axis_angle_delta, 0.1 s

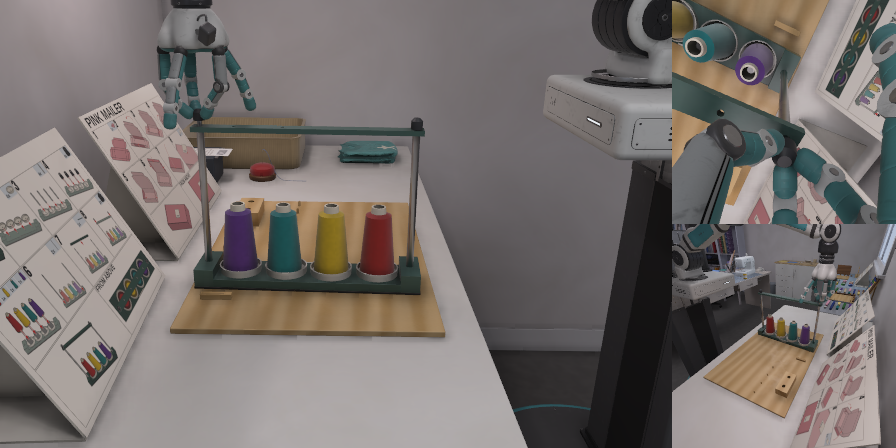R 764 86 297, 0 0 -100, 85 -53 0, 12, tips 0 -13 146, 89 -29 145, 9 11 146, -8 12 146, -90 -29 145. Base. Camera 562 1058 471, -1 -94 -35, -100 1 1

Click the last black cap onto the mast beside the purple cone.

position: 0.0 0.0 0.3; gripper: 0.0; thumb: 0.0 2.0 -1.3; index: 0.1 0.0 -0.1; middle: -1.2 -1.6 -1.3; ring: 1.1 -1.6 -1.3; little: 0.0 0.0 -0.1
base: 0.0 0.0 0.0
